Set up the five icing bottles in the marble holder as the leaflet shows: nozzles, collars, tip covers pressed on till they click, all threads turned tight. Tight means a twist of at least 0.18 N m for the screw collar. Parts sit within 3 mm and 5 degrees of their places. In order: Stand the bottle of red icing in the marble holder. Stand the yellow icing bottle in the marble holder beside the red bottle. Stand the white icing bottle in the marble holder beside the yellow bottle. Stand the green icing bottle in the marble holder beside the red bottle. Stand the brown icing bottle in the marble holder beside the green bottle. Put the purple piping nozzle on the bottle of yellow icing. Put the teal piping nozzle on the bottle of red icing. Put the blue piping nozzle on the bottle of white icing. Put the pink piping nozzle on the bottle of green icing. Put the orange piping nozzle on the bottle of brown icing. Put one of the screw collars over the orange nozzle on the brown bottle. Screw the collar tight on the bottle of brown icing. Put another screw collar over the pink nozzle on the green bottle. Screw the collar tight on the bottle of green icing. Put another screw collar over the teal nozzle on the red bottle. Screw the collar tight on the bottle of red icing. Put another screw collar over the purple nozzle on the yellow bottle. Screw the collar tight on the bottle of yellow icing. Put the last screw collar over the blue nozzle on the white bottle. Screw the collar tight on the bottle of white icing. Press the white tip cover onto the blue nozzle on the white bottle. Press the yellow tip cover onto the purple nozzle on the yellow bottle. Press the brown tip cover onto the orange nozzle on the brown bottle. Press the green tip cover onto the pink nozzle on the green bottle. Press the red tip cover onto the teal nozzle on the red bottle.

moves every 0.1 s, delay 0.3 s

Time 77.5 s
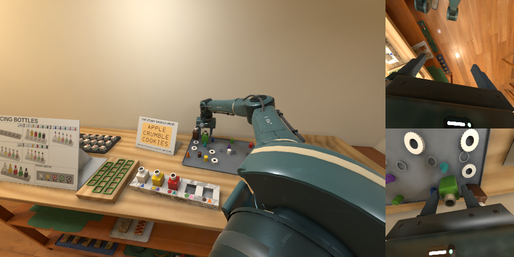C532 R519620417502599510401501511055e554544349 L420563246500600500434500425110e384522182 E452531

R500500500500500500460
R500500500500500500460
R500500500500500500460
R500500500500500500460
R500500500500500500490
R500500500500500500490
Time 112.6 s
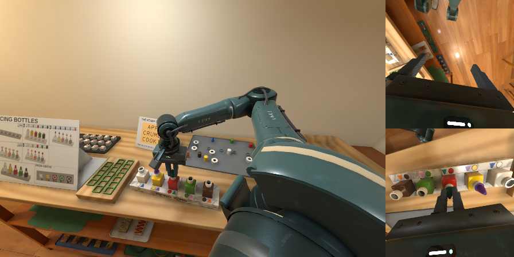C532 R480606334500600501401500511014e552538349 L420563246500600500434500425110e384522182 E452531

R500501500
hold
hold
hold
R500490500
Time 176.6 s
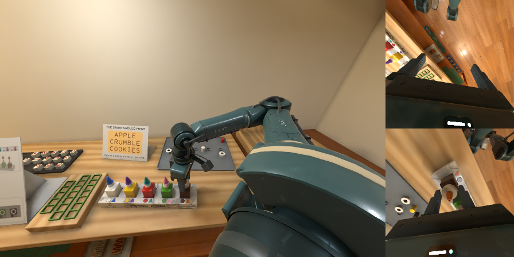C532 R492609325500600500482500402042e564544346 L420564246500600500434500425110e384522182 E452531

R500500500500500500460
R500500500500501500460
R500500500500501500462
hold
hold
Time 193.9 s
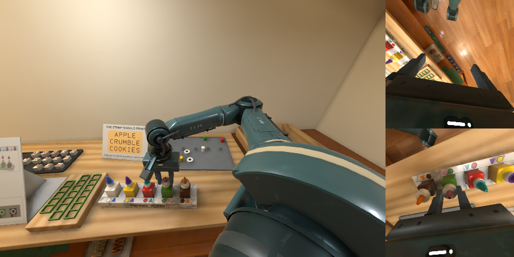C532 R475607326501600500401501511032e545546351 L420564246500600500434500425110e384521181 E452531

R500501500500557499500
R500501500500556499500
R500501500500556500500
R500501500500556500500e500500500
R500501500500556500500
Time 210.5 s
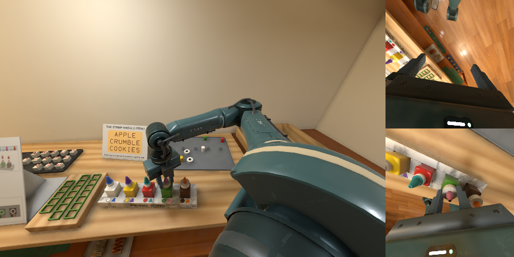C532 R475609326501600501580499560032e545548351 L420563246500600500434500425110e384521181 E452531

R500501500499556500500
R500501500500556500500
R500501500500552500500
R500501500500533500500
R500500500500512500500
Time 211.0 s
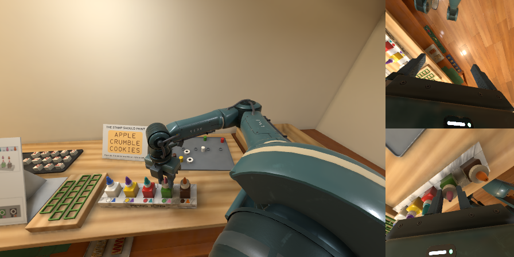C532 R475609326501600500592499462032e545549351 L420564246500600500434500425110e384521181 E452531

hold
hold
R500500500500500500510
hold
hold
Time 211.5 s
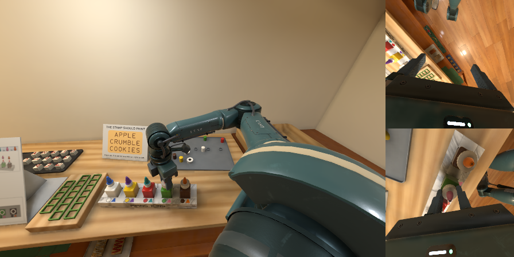C532 R475609326501600500563500422032e545550351 L420564246500600500434500425110e384521181 E452531

R500500500
R500500500500496500500
R500500500500477500500e498496500
R500500500500457500500
R500500500500446500500
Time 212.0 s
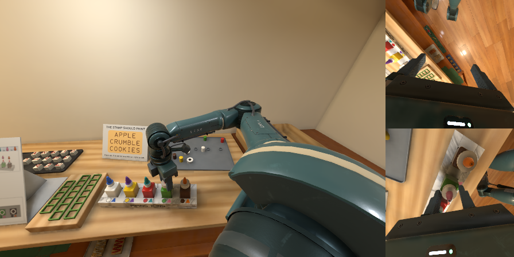C532 R475609326501600500563500422042e545550351 L420564246500600500434500425110e384521181 E452531

R500500500500444500500
R500500500500444500500
R500500500500445500500e499497500
R500500500500444500500
R500500500500443500500
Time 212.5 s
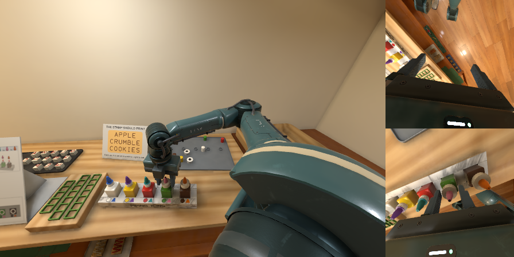C532 R475609325501600500599499485042e545549351 L420563246500600500434500425110e384521181 E452531

R500500500500444500500
R500500500500444500500e499497500
R500500500500444500500
R500500500500444500500
R500500500499444500500
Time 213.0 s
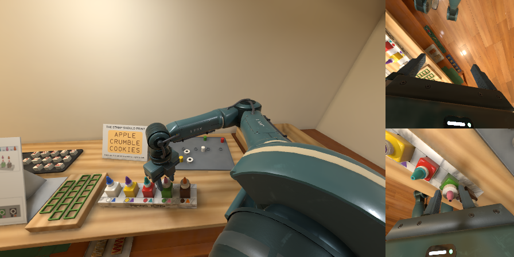C532 R475609325501600500555499583042e545548351 L420564246500600500434500425110e384521181 E452531

R500500500499444500500
R500500500500444500500e499497500
R500500500500444500500
R500500500500444500500
R500500500500444500500
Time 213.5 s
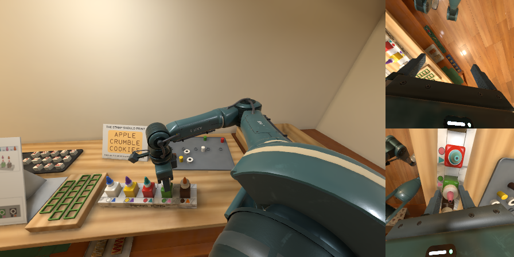C532 R475609325501600500466501594042e545548351 L420564246500600500434500425110e384521181 E452531

R500500500500444500500e501496501
R500500500500444500500
R500500500500444500500
R500500500500444500500
R500500500500445500500
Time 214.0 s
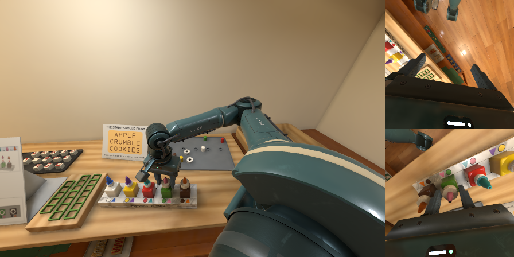C532 R475609325501600500400501509042e544546351 L420564246500600500434500425110e384521181 E452531

R500500500500445500500e499497500
R500500500500444499500
R500500500500443500500
R500500500499443500500
R500500500500448500500
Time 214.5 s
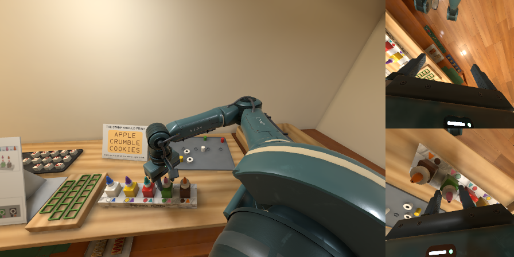C532 R475609325500600500441501419042e544546351 L420564246500600500434500425110e384521181 E452531

R500500501500468500500
R500500500500488500500
hold
R500500500500500500460
R500500500500500500460
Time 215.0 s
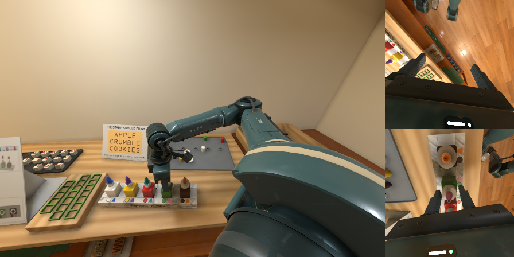C532 R475609326500600500518500402042e545546351 L420564246500600500434500425110e384521181 E452531

R500500500500500500460
hold
hold
hold
R500500500500519500500e499496501
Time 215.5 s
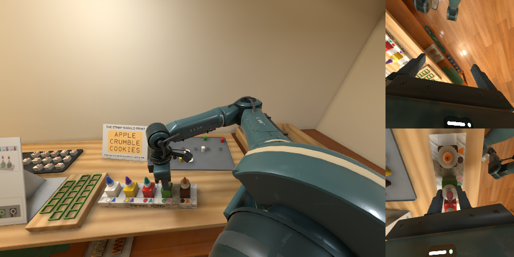C532 R475609325500600500519500402032e545546351 L420564246500600500434500425110e384521181 E452531

R500500500500539500500
R500500500500547500500
R500500500500546500500
R500500500500546500500
R501500500500546499500
R501500500500547499500e498500500
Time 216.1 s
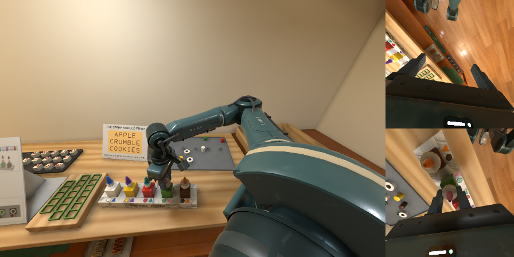C532 R475609325500600500466500406032e544546351 L420564246500600500434500425110e384521181 E452531

R500500500500547500500
R500500500500546500500
R501500500500544500500
R501500500500533500500
R501500500500520499500e500497501
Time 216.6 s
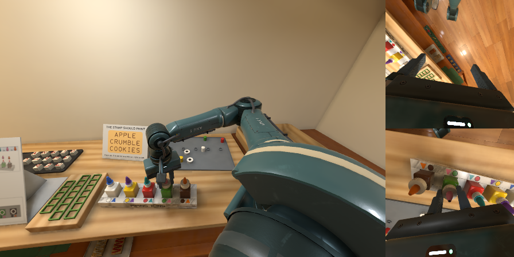C532 R475609326500600500407501464032e544547351 L420564246500600500434500425110e384521181 E452531

R500500500500513499500
R500500500500512499500
R501500500500512499500
R501500499500512500500
R501500499500512500500
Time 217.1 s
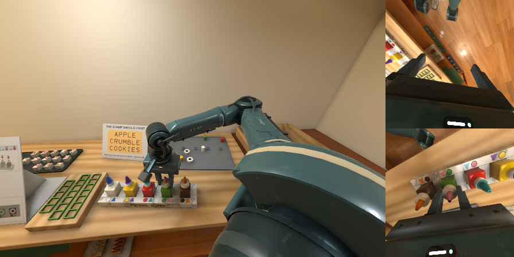C532 R475609326500600500400500510032e545546351 L420563246500600500434500425110e384521181 E452531

R501500499500512499500
R501500500499512499500
R501500500499512499500
R501500499500510499500
R500500500500499500500
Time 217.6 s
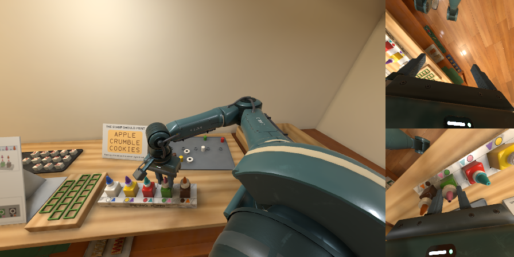C532 R475609325500600501405500531032e545546351 L420563246500600500434500425110e384521181 E452531

hold
hold
hold
hold
R500500500500500500511
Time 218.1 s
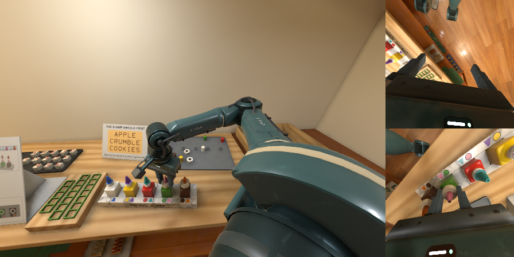C532 R475609326500600500407500536032e545547351 L420563246500600500434500425110e384521181 E452531

hold
hold
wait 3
R500488500
R500476501500500500503
R501471503500499500500
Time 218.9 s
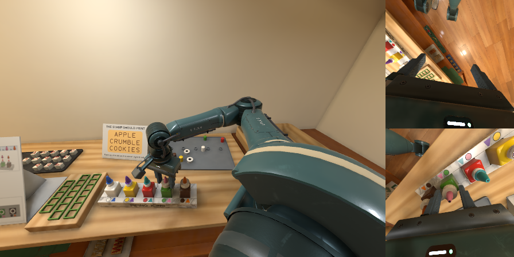C532 R475609326500600500407500536043e545547351 L420563246500600500434500425110e384521181 E452531

R503474508500498500500
R505479519500496500500
R508485531500493500500
R511489542500490500500
R512492550500488500500
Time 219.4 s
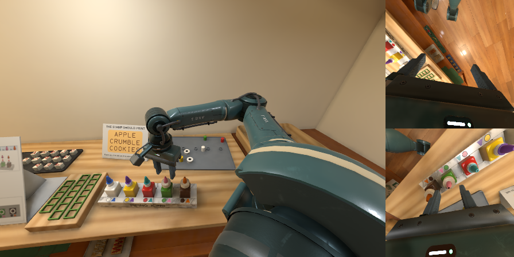C532 R476597328500600500406500534046e546543351 L420563246500600500434500425110e384521182 E452531

R512497549500489500500
R511502545501490499500
R511509544501490499500e506500498
R511514544501490500500e503501499
R512514548501489500500e503502499
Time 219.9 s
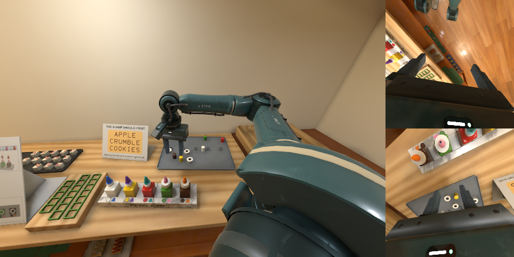C532 R482593352500600500401500517046e555543349 L420563246500600500434500425110e384521181 E452531

R512514550500488500497
R512518550500489500500
R511525547501490500503
R508533536501492500500
R505535524501494500500
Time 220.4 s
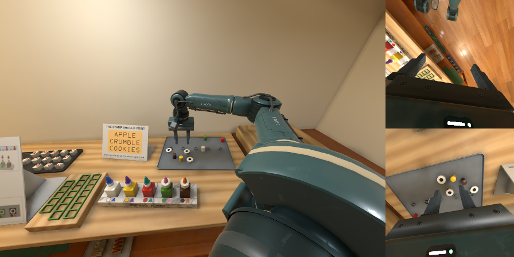C532 R488600377501600499400501497043e557544348 L420563246500600500434500425110e384521181 E452531

R502531512
R500523504
R500513501
hold
hold
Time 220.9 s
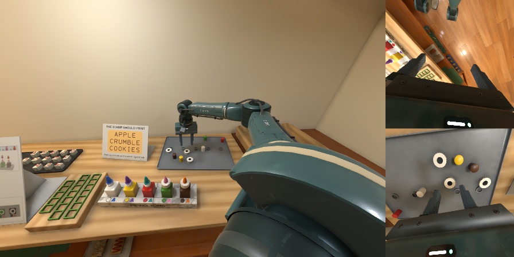C532 R491614391501600500401501486046e552549350 L420563246500600500434500425110e384521181 E452531

hold
R499506500500499500500
R499514500
R500520499
R500521499
R500518500
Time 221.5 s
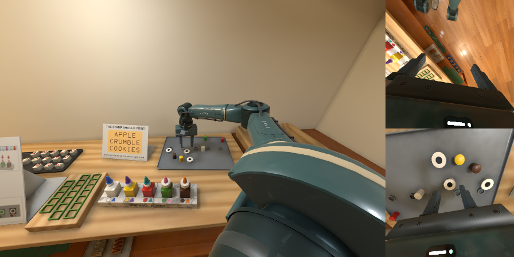C532 R491618391501600500401501486046e551550350 L420563246500600500434500425110e384521182 E452531

R500512500
R500507500
R500504500
hold
hold
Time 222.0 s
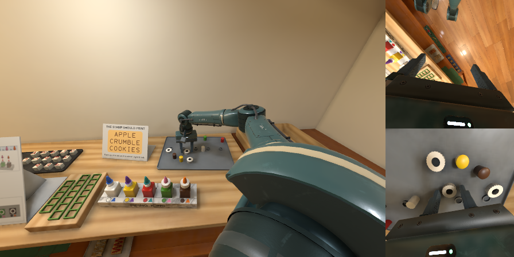C532 R491628391501600500401501485046e550553350 L420563246500600500434500425110e384521181 E452531

hold
R500499500500500500460
R500500500500500500460
R500500500500500500460
R500500500500500500464
hold
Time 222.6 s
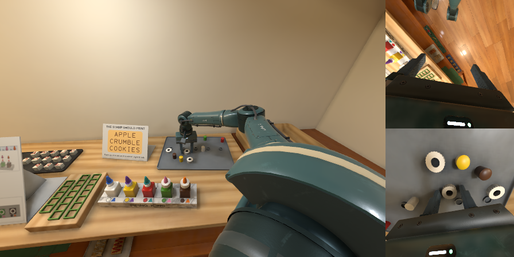C532 R491629391501600500401501485046e549553350 L420563246500600500434500425110e384521181 E452531

hold
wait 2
R500488500
R499474498500499500500
R497461493500496500500
R494455487500493500500e507482500
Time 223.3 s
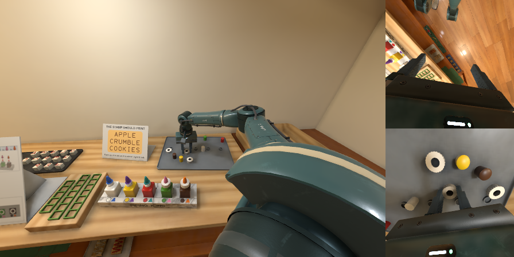C532 R491629391501600500401501485031e549553350 L420563246500600500434500425110e384521181 E452531

R489456479500489500500
R486460472500485500500
R484469467499483499500
R482478465499482499500
R481487465500481500500
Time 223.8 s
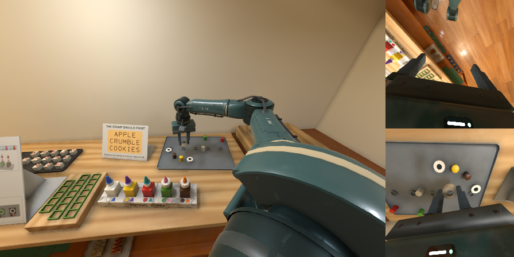C532 R487607384500600501404501472031e553546349 L420563246500600500434500425110e384521182 E452531

R482491465500481500500
R483487467499482500500
R483480469499483500500
R484475470500484500500
R485475470500485500500
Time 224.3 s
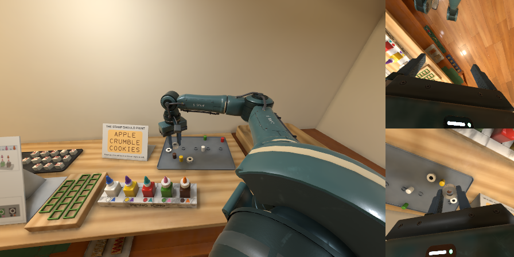C532 R478597366501600501419501442031e551543350 L420563246500600500434500425110e384521182 E452531

R485482470499484500500
R484492469499483500500
R483500467500483500500e482496502
R482503465500482500500e479494501
R481505464500481500500e476497501
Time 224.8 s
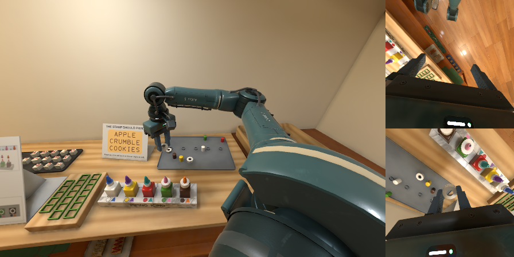C532 R470586350500600501440501420031e544540351 L420563246500600500434500425110e384521182 E452531

R482507466500482500500
R484510470499484500500
R487514476499487500500
R492516486500492500500
R497517494
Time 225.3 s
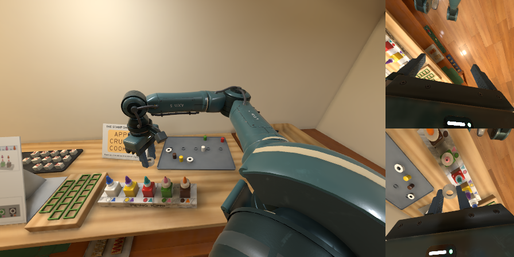C532 R461588333500600501467501406031e533539352 L420563246500600500434500425110e385521182 E452531

R500511499
hold
hold
R500500500
hold
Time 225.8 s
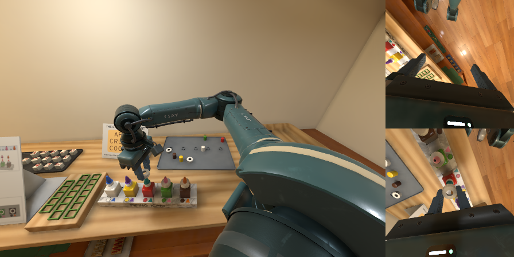C532 R458596326501600501479501402031e527542351 L420563246500600500434500425110e384521181 E452531

R500501500
R500503500
R500505500
R499506500
R499506500
R500505500
R500505500
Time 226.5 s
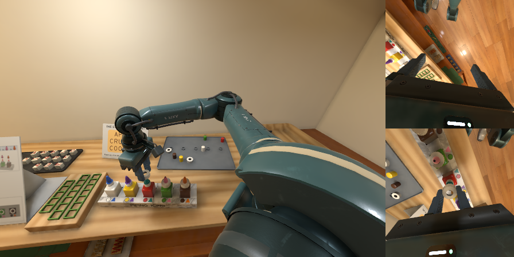C532 R458597326501600501479501402031e527542351 L420563246500600500434500425110e384521181 E452531

R500506500
R500506500
R500506500
R500506500
R500506500
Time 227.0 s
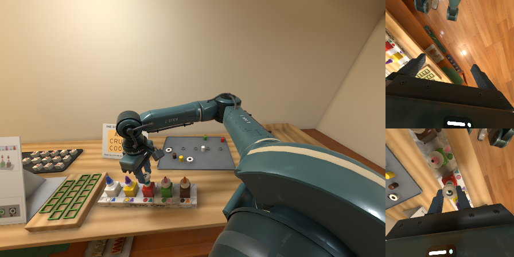C532 R457600326501600501479501402031e527544351 L420563246500600500434500425110e384521181 E452531

R500506500
R500506500
R500506500
R500506500
R500505500
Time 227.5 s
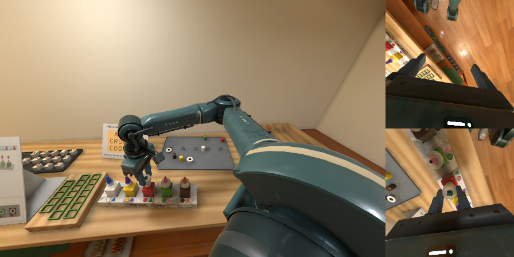C532 R457603326501600501479501402031e527545351 L420563246500600500434500425110e384521181 E452531

R500504500
R500503500
R500500500
hold
hold
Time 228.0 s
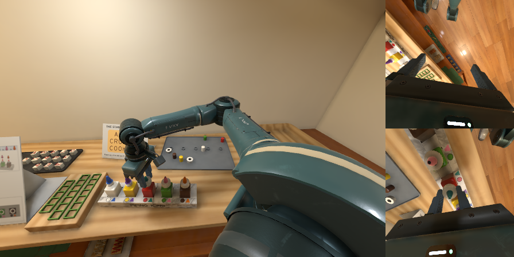C532 R457606326501600501479501402031e527546352 L420563246500600500434500425110e384521182 E452531

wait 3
R500500500499523500500
R500500500499546500500
R500501500500555500500
R500501500500555500500
R500501500500556500500
R500501500500556501500e501499500
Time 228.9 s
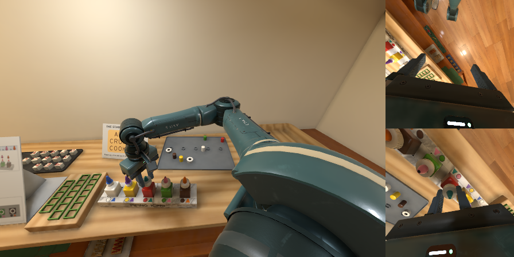C532 R457606326501600500440500420031e527547351 L420563246500600500434500425110e384521181 E452531

R500501500500556501500
R499501500500556500500
R499501500499556500500
R500501500499556501500
R500501500500557501500e501499500
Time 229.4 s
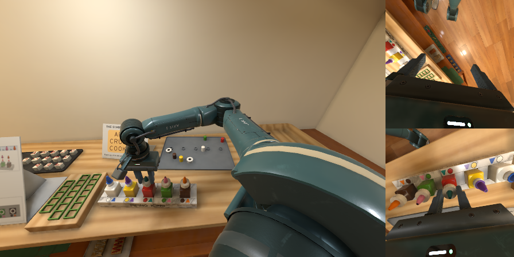C532 R458606326500600501401500510031e527547352 L420563246500600500434500425110e384521182 E452531

R499501500500556500500
R499501500500556500500
R500501500500556500500
R500501500500557501500
R500501500500557501500
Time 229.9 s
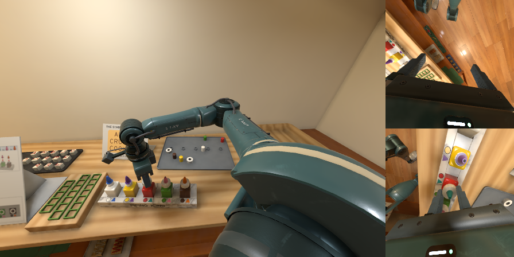C532 R457606326501600500458500591031e527548352 L420563246500600500434500425110e384521182 E452531

R500501500500556500500e500500500
R499501500499556500500
R499501500500556500500
R499501500500556500500
R499501500500556501500e500499500
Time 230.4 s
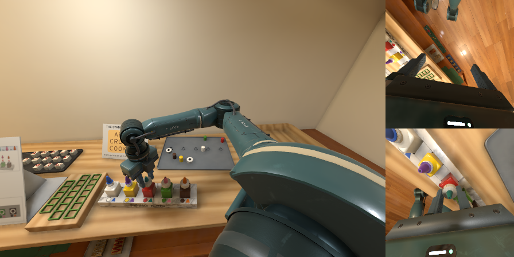C532 R458606326500600500548499588031e527549351 L420563246500600500434500425110e384521181 E452531

R500501500500556501500
R500501499500556500500
R499501500500556500500
R499501500500556500500
R499501500499552500500
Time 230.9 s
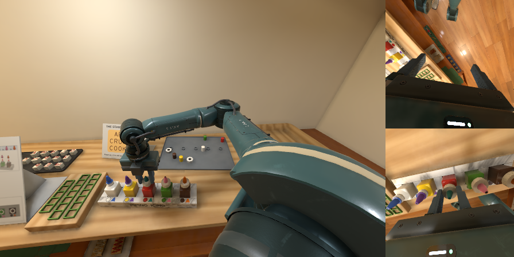C532 R458606326500600500600500493031e527549352 L420563246500600500434500425110e384521182 E452531

R499501500499533501500
R500501500500513501500
hold
hold
R499501500500499500510
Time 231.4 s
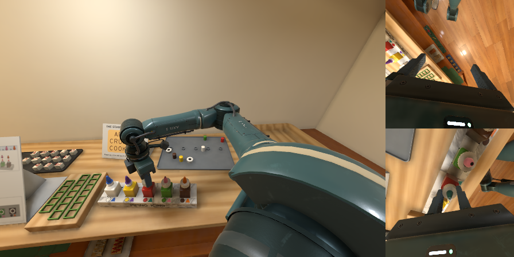C532 R457606326501600500565500424031e527551351 L420563246500600500434500425110e384521182 E452531

hold
hold
R500499500500500500500
R500499500500496500500
R500500500500477500500e499496500
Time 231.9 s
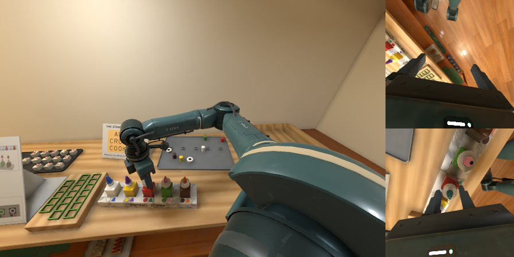C532 R457607326500600500564500423041e527551351 L420563246500600500434500425110e385521181 E452531

R500500500500457500500
R500500500500446500500
R500501500500444500500
R500501500500444500500
R500500500500444500500e499496500
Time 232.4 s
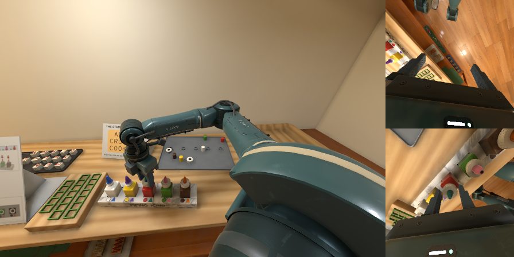C532 R457606326500600500590500456041e527550351 L420563246500600500434500425110e384521182 E452531

R500500500500444500500
R500500500500444500500
R500500499500444501500
R500500500500444501500
R500500500500444500500
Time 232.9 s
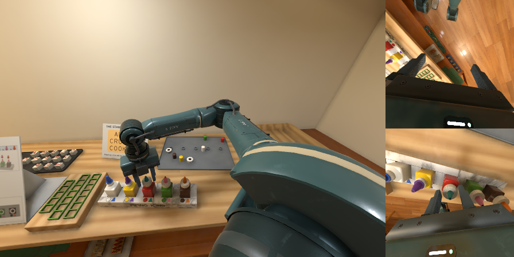C532 R457607326501600500584499555041e527549351 L420563246500600500434500425110e384521182 E452531

R500500500500444500500e499496500
R500501500500444500500
R500501500500444500500
R500501500500444500500
R500500500500444500500
